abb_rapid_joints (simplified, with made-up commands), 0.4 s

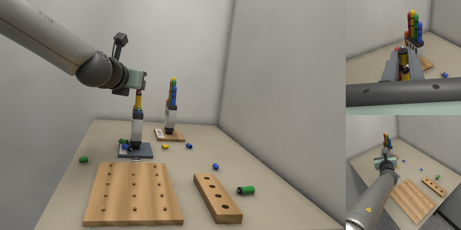R joints 63 64 70 113 -127 -27 -132, 599 85 209, 45 87 -18, 89 -46 0, 15. Torso joints 499. Base. Camera 577 -678 281, 17 96 -20, 98 -15 10
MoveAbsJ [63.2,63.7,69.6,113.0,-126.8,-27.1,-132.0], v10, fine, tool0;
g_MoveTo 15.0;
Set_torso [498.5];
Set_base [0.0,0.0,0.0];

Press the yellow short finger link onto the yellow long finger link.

MoveAbsJ [63.1,64.2,69.3,112.9,-126.9,-26.9,-132.3], v10, fine, tool0;
g_MoveTo 0.5;
Set_base [0.0,-0.1,0.0];
